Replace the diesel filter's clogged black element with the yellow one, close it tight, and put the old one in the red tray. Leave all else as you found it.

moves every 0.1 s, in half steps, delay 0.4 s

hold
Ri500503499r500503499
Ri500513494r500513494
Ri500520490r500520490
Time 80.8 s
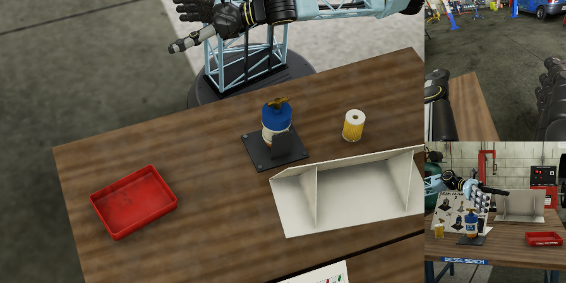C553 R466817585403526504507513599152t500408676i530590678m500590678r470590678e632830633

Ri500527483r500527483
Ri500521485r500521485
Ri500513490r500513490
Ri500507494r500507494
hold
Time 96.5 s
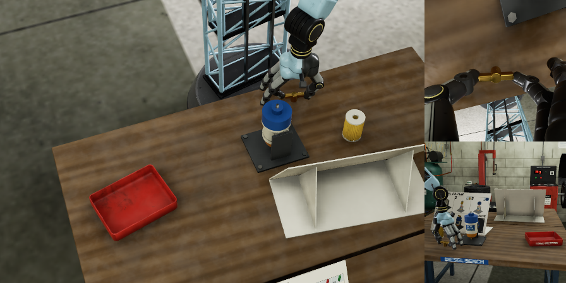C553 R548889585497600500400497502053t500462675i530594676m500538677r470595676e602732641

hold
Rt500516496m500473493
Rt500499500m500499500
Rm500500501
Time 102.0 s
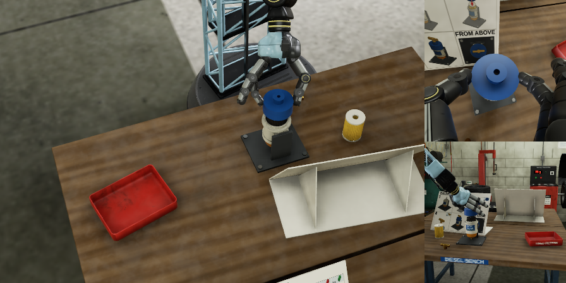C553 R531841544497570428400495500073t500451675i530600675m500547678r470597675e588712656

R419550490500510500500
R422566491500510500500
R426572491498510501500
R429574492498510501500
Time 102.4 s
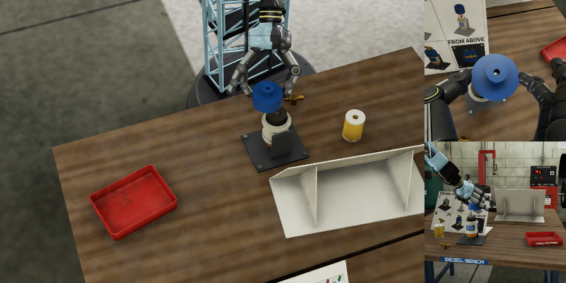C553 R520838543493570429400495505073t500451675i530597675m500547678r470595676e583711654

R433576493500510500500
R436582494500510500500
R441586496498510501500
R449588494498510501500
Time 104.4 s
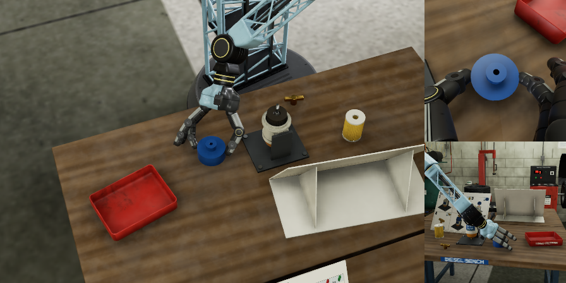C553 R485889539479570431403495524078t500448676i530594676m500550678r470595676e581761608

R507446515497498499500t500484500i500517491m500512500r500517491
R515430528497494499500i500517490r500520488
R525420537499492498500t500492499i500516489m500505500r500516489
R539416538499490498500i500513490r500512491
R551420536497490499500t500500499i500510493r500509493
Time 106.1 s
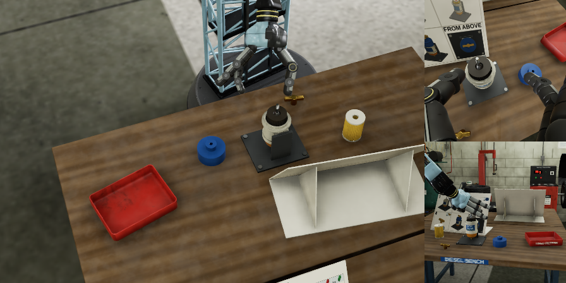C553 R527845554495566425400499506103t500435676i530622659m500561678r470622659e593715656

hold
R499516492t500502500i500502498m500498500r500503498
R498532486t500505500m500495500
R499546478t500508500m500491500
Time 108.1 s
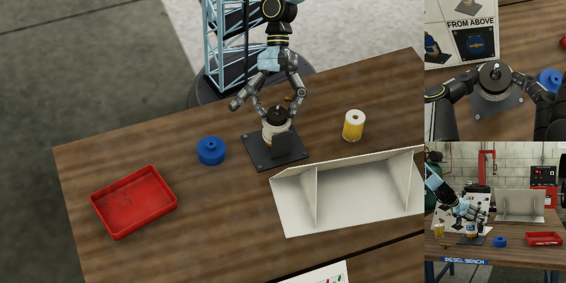C553 R531859545496566425400500504049t500462676i530618663m500534678r470621660e600730642

Ri500492505r500492505
Ri500493504r500492505
Ri500493504r500492505
R503496501r500492504
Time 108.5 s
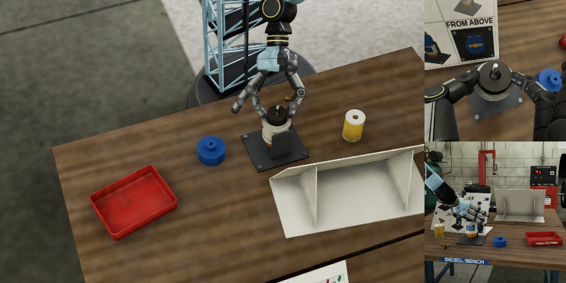C553 R531859545496566425400499504048t500463675i530611668m500534678r470612667e601730642

R503482501
R503462501i500497501r500495502
R501434502e462436548
R500412500i500498501r500497501e453422567
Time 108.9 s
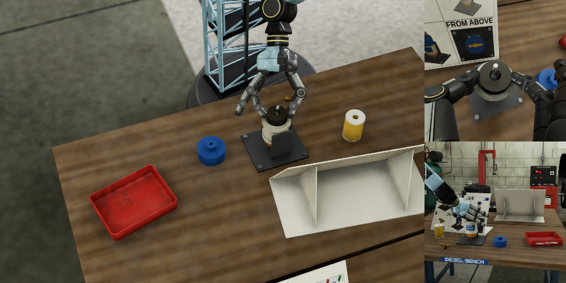C553 R531859545496566425400499505048t500463675i530601674m500534678r470602673e601730642

R500402500i500497501e455424577
R501402502e449428577
R495416498e444436566
R483436492499502498500e446452546
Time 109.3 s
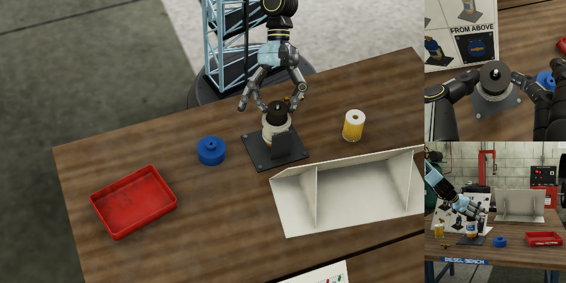C553 R531849544497566425400500504048t500463675i530598675m500534678r470596675e594719651

R462468480500504500500
R437498467500508500500
R415520457500510500500
R407532454500510500500
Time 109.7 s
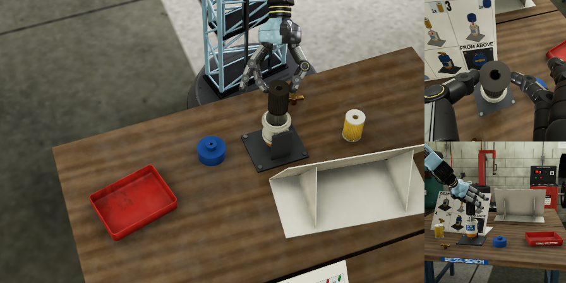C553 R530830544497566425400500504048t500463675i530595676m500534678r470594676e584706665

R405536455500510500500
R405538455498512501500
R405538455498512501500
R407538454500512500500
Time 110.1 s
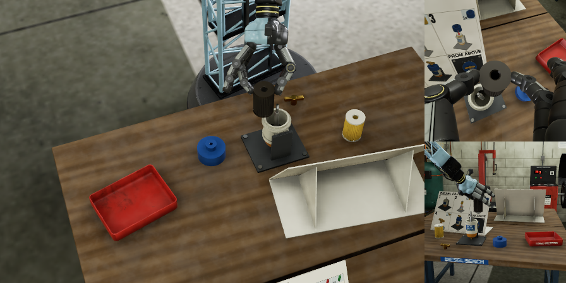C553 R516830537492566426401500510048t500463675i530595676m500534678r470594676e580711652

R405540455500512500500
R405540455498512501500
R409542453498512501500
R407540454498512501500
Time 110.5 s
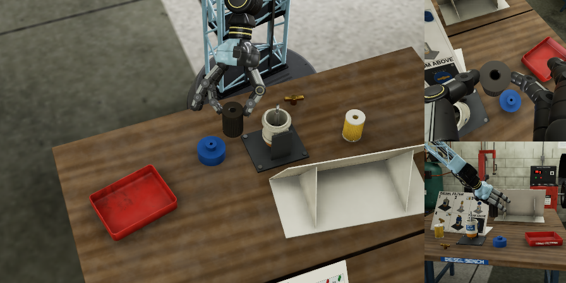C553 R496839527486566426402500518048t500463675i530595676m500534678r470594676e574722634

R407540454498512501500
R407538454498512501500
R408538456498512501500
R405538455498512501500e443564451
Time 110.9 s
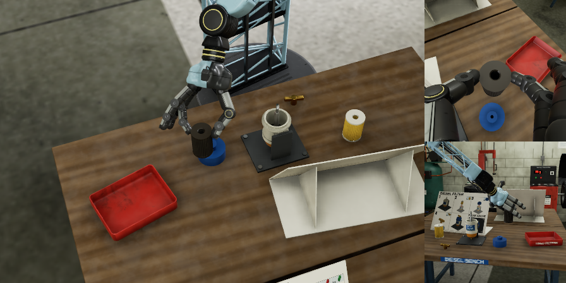C553 R475848516480566428404500527048t500463675i530595676m500534678r470594676e564735618

R407536454500510500500e440564454
R409534453500510500500e436560460
R419524460498510501500e441550471
R435516468498508501500
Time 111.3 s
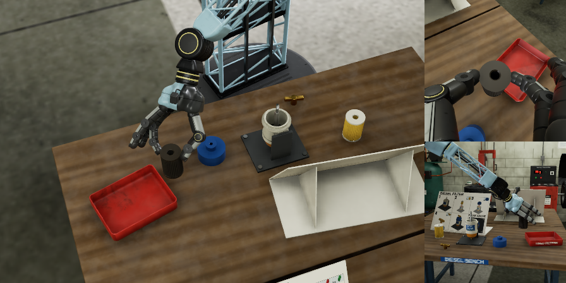C553 R455856507474566430406500535048t500463675i530595676m500534678r470594676e552748607

R462506480
R487498490499502503500
hold
R504498500
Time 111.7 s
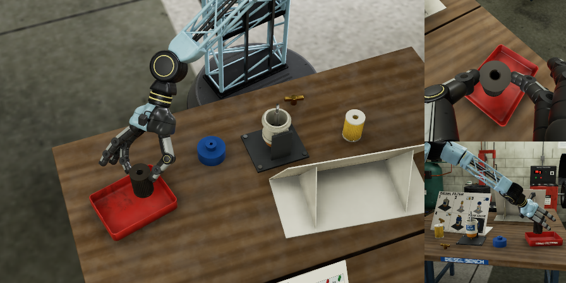C553 R436863497469567432409500541048t500463675i530595676m500534678r470594676e538758600

hold
R500516500
R502536499
R500550500
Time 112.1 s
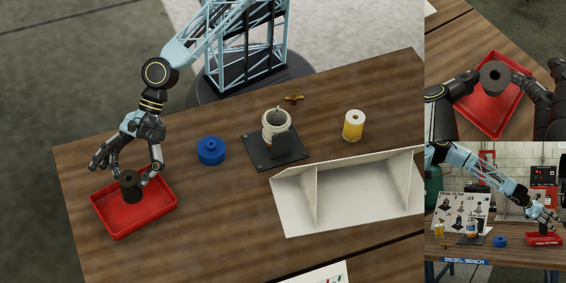C553 R433863495468566432410500543048t500463675i530595676m500534678r470594676e537759600

R500548500
R501538502
R503526501
R501514502
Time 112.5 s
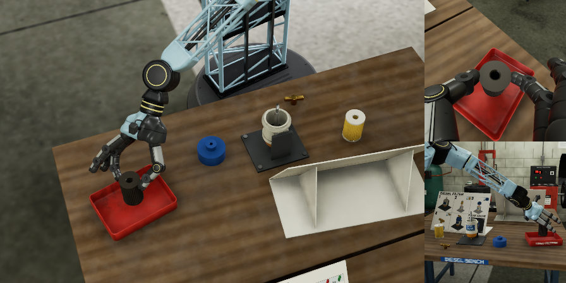C553 R433869495468566432410500543048t500463675i530595676m500534678r470594676e537764598

hold
hold
Rt500527491m500453479
R500500500t500512497m500477494
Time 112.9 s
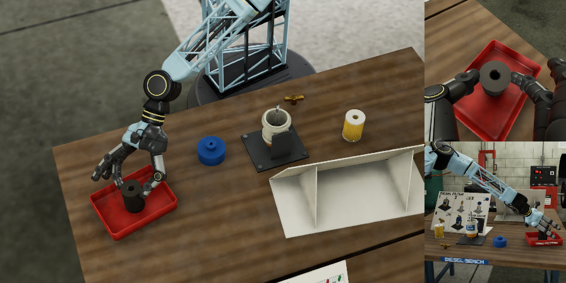C553 R433876495468566432410500543048t500463675i530595676m500534678r470594676e537768596

Rt500499500m500500501
Rm500501500
hold
R500498500t500500499m500500499
R500482500t500499500i500502499m500501500r500502499
R503464503t500494500i500507497m500506500r500507497
R525448511500496500500t500489501i500518490m500510500r500518490
R551440521500490500500t500488501i500520488m500512500r500520488e539444524
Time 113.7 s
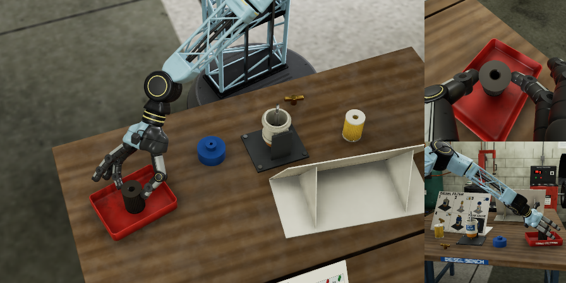C553 R433876496467566432410500543053t500461675i530595676m500536678r470594676e537768596

R573442531500488500500t500489501i500517488m500510500r500519488e555438530
R586448536500488500500t500494500i500513491r500513491e559436535
R592454540502486499500i500508493r500508494e560436541
R595458541502486499500i500505496r500503497
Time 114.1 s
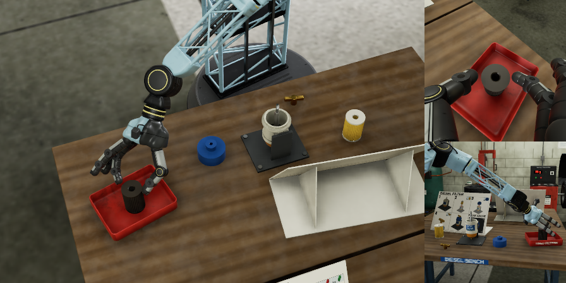C553 R436868497469566431409500541067t500454676i530607670m500544678r470606670e541759600

R595462541502486499500i500503498r500502498
R597466540499486498500
R598468542500486500500
R600472543502486499500e554450553
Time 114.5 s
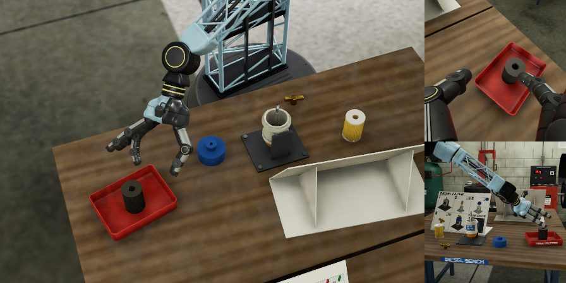C553 R455857505475566429405499532082t500446676i530622659m500551678r470623659e555746608

R602474542502486499500e552452553
R599476541502486499500e547454556
R599478541502486499500
R600480543502486499500
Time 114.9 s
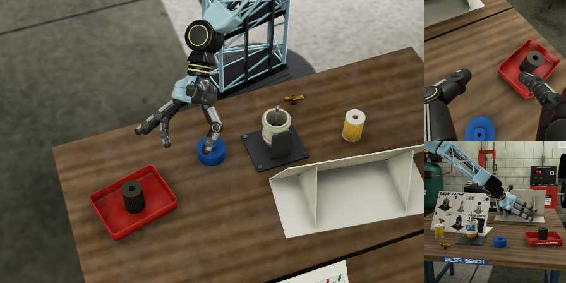C553 R476849514482565426403499523082t500446676i530625657m500551678r470624657e567735619

R600482543500486500500
R602486542500486500500
R602490542502486499500
R602490542502486499500
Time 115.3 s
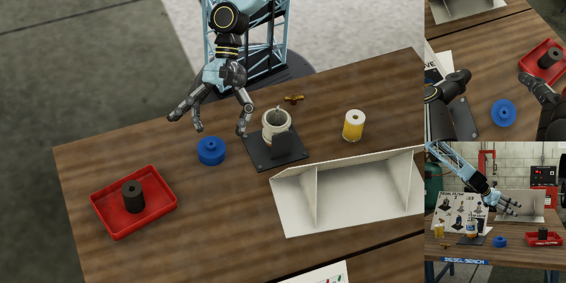C553 R497845523490566426401499513082t500446676i530625657m500551678r470624657e577725632

R600494543501486497500
R603498544499486498500
R602502542500486500500
R602506542502486499500
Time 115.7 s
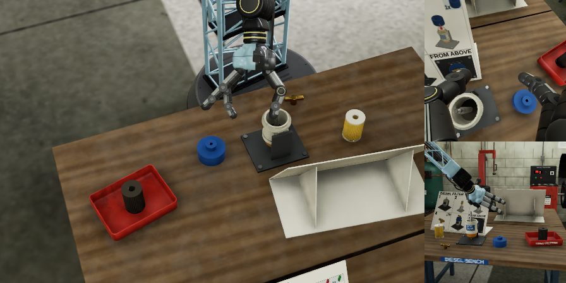C553 R519841533497566425400499503082t500446676i530625657m500551678r470624657e585718645

R601510540502486499500
R599516541500486500500
R600524543500486500500
R599530541500486500500
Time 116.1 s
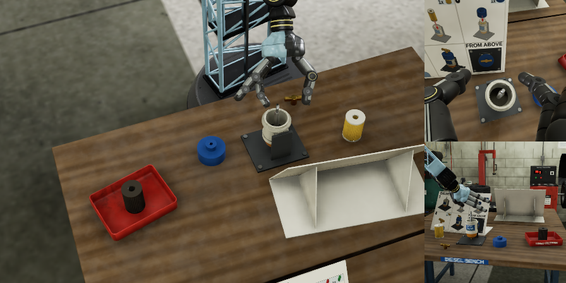C553 R541841542505566425400499493082t500446676i530625657m500551678r470624657e592713658

R594540539502486499500
R589552537501486497500
R578562533499488498500
R567566527500488500500
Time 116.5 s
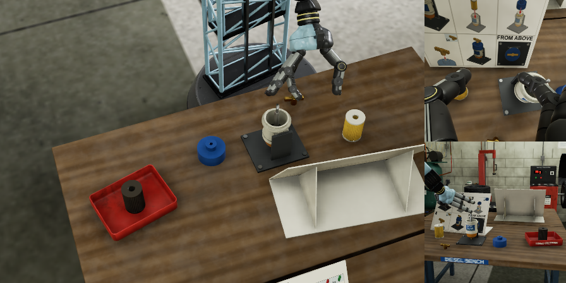C553 R563845551512566426401499483082t500446676i530625657m500551678r470624657e602714667

R548558520500490500500
R525544513500492500500
R511524506
hold
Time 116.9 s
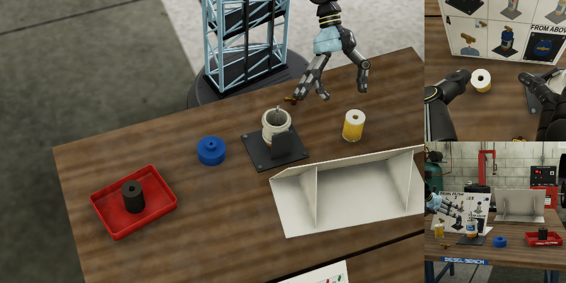C553 R581857559519566428403500474082t500446676i530625657m500551678r470624657e615724668

hold
hold
R500516491t500503500m500497500
R503530483t500507500m500493500
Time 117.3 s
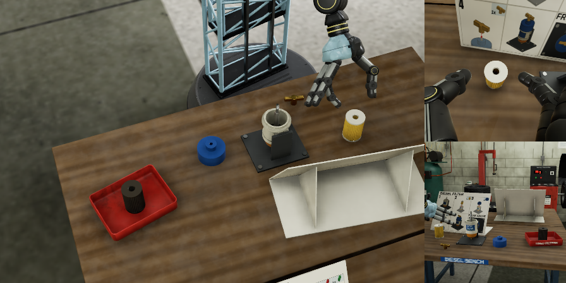C553 R587864561522566429405499470082t500446676i530625657m500551678r470624657e620730667

R505542476t500510500m500490500
R505544476t500512500m500489500
R504540479t500512500m500489500
R503532481t500512500m500488500
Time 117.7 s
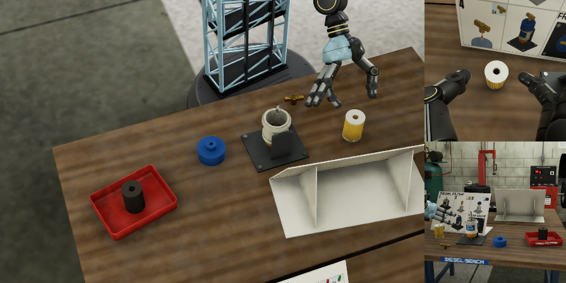C553 R587867560522566429405500470080t500447676i530625657m500550678r470624657e622733664

R500518489t500501500m500498500
R501506497t500509498i500498501m500486496r500498502
Rt500521493i500495504m500467488r500493506
Rt500533488i500493506m500453479
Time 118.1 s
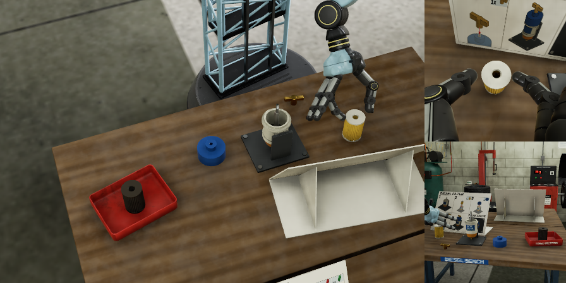C553 R588875555522566429405500470054t500460676i530625657m500537678r470624657e626742657

Ri500492506r500492506
Rt500533489i500492506m500453479r500492506
Rt500532489i500492506r500492506
Ri500492505r500492505
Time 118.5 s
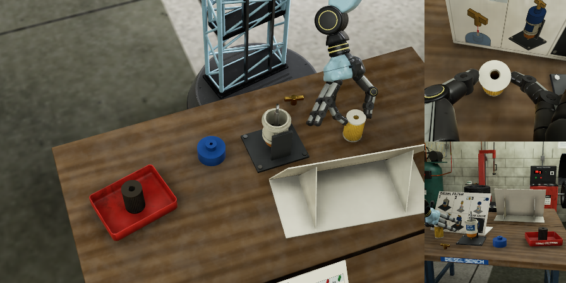C553 R588877554522566429405500470048t500463675i530621660m500534677r470620661e626743657

Ri500492505m500452479r500492505
Ri500492505r500493504
R499496498i500492505r500493504
R497480499500502500500
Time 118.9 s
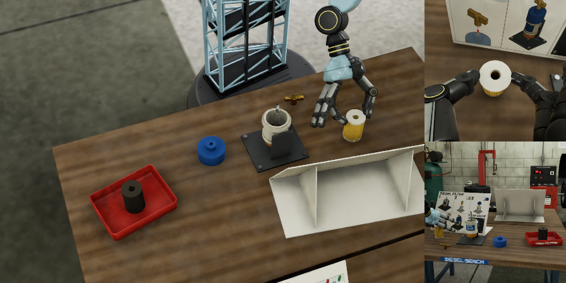C553 R588877554522566429405500470047t500464675i530611667m500534677r470611668e626743657

R491460500r500495502
R472440497500506500500
R455426492500510500500r500497501
R443420490500512500500r500496501
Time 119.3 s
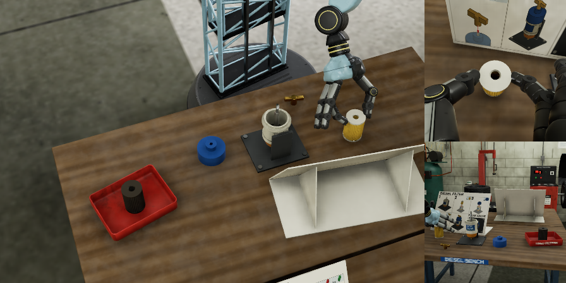C553 R588876554522566429405500470047t500464675i530601674m500534677r470602673e625742658

R434420490500514500500
R429422488500514500500
R429424488500512500500
R426426487500512500500
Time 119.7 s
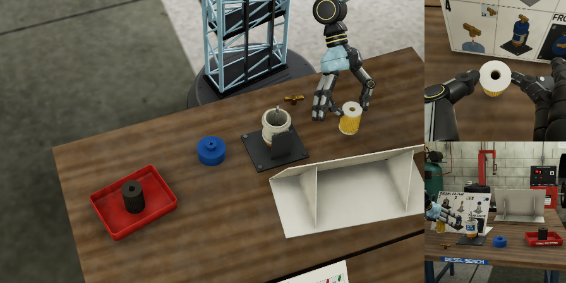C553 R581863553519566427403500475047t500464675i530599675m500534677r470597675e616728662

R424428488500514500500
R424430486500514500500
R422432487500514500500
R419434486500514500500
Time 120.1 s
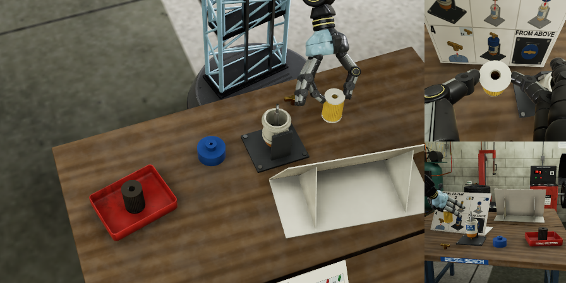C553 R566846551512566426401500484047t500464675i530599675m500534677r470594676e601714667

R419440486501512502500e419458521
R422452487501512502500
R428468486500510500500
R452498491500508500500
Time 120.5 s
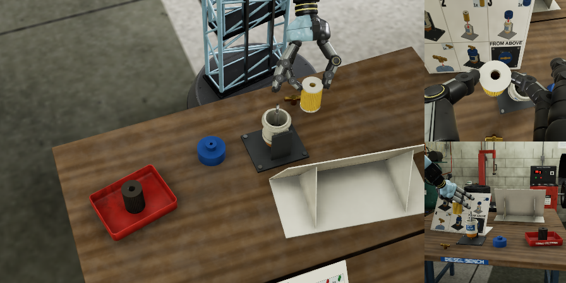C553 R549832548505566425400500494047t500464675i530599675m500534677r470594676e585704672

R474520496500506500500
R493520499
hold
R498500501
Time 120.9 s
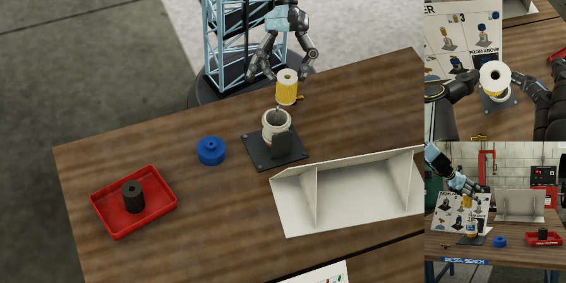C553 R533823545499566425400500502047t500464675i530599675m500534677r470594676e575700671

hold
R502502499
R501510502
R499522503
